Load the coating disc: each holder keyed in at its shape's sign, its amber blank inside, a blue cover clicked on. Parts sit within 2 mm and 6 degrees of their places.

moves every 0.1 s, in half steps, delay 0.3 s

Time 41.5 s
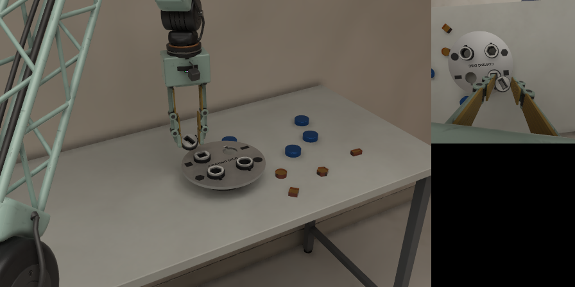C530 R484659540506600492408502462048e460492466

R568510527476420466500
R562520524474430470500
R549534519478446475500
R533544512483462481500
R516542505489478489500
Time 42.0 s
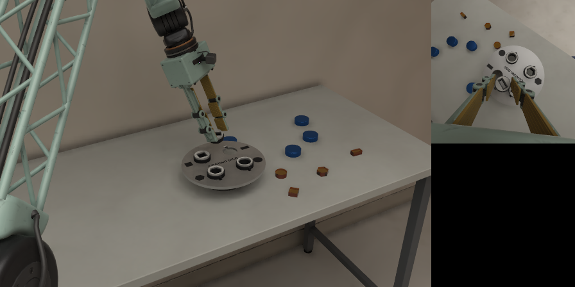C530 R501660547538592491460508409048e455500473

R506532500
R502516498
R500508498
hold
hold
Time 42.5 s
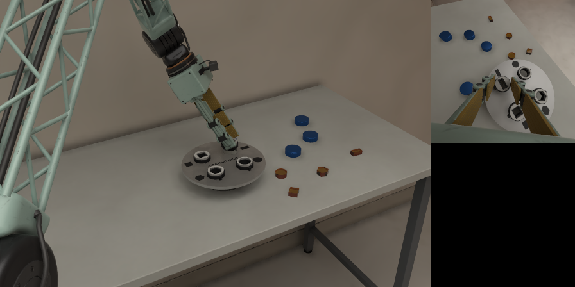C530 R508668550549587491483500401048e454508479

hold
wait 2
R500502500500502500500
R498504502500506500500
R498508502
R500512500
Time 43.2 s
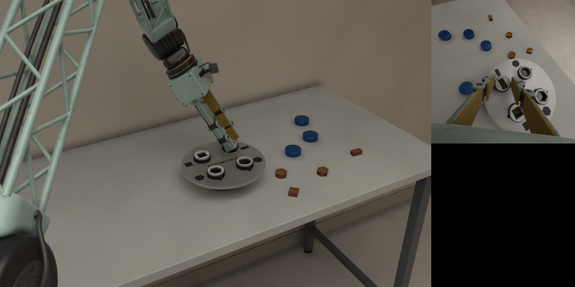C530 R508669550549587491483500402048e454508479

R500510500
R500508500
R500506500
hold
R500502500500502500514
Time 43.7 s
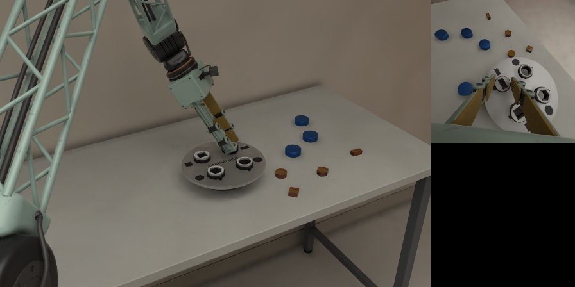C530 R507671550549587490480500402048e454510480

hold
hold
hold
hold
hold
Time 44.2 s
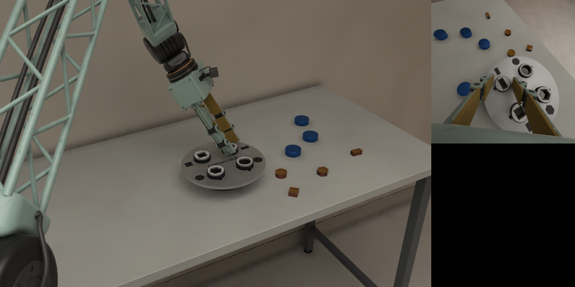C530 R507672550549587490480500402063e454511480

R500486500
R504474502
R521466509502496502500
R547472515502492502466
R582484524502486504500
R608496530502482506500
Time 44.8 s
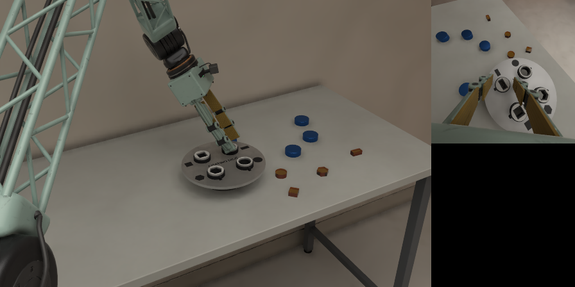C530 R509668550549587491481500402063e455508478

R627508531502478506500
R636516530502476504500
R636520526504476502500
R638520522504476500500
R640520518506474498500
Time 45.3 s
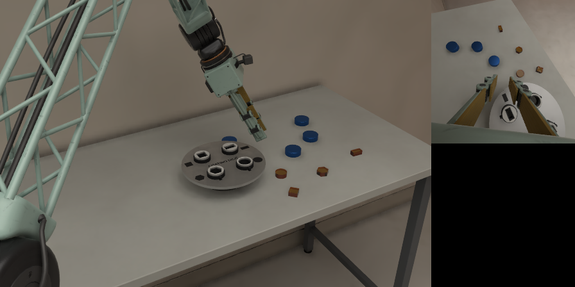C530 R536667558545589498496500400029e473511477

R639520514506474496500
R641520508506476496500
R641522504504476494500
R637522502503476492500
R626524497503478492500
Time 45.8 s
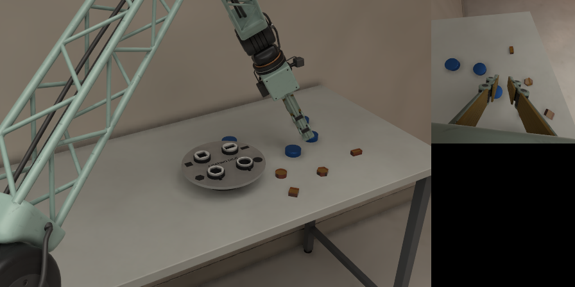C530 R571672562544589508517500401029e495520474

R608524496503482492500
R586524494503486492500
R554520496
R530516498504496496500
R512510501502496496500
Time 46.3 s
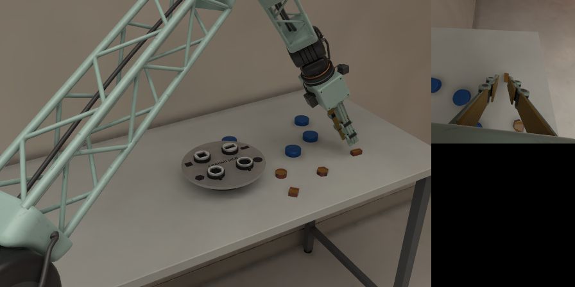C530 R601678562545588516533500406029e513531470

hold
hold
hold
hold
hold
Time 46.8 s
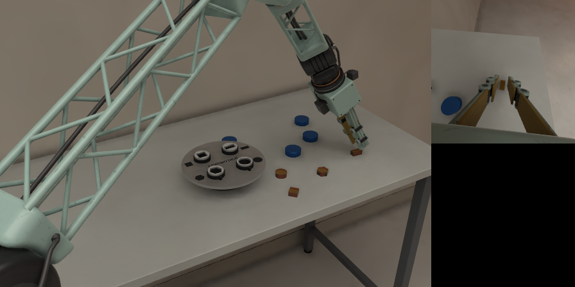C530 R605680561547587518536500407029e515533469

R500504500
R500508500
R500512498
R500512498500502500500
R500512500
R500512502
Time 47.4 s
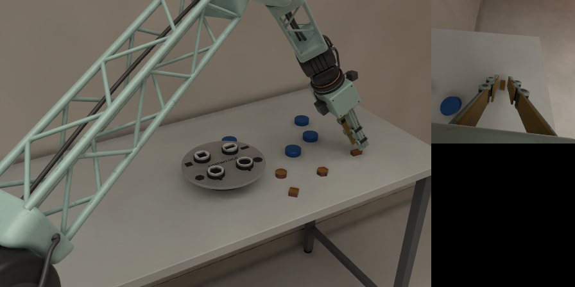C530 R605682561547587518536500407029e515534470

R500512500
R500512500
R500512500
hold
hold
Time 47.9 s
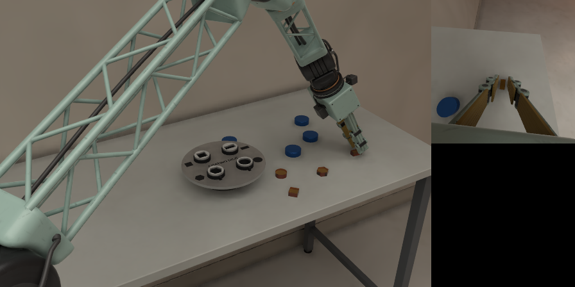C530 R605685561547587517535500406029e516536470

hold
R500500500500500500484
hold
hold
hold
hold
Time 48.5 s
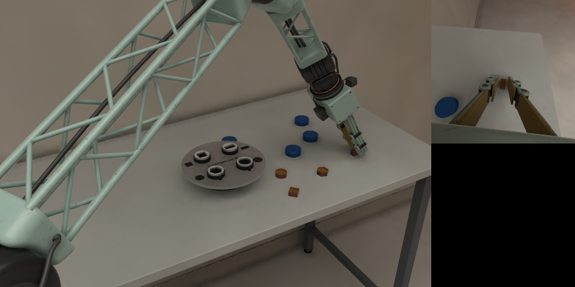C530 R605685561547587517535500406029e516536471

hold
R500500500500500500496
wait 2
R492490501
R480478501
R448468504500498500500
R414466504
R384464504498496500500
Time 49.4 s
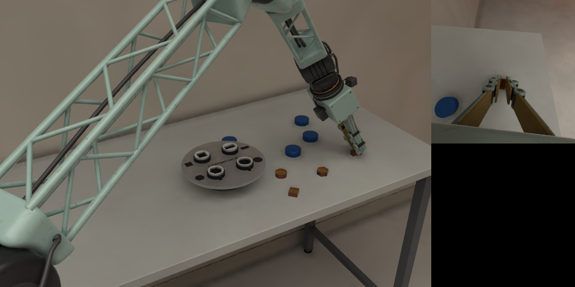C530 R604684561547586518535500406015e515534470

R372466501
R365470497496498502500
R363472496496498502500
R363474490496496502500
R365474486
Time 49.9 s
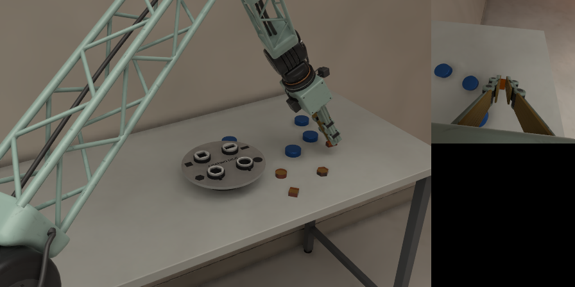C530 R579676562547586520538501407015e498518471

R366474481496498504500
R366474477496498504500
R368476473496498504500
R369476469496496502500
R381480468
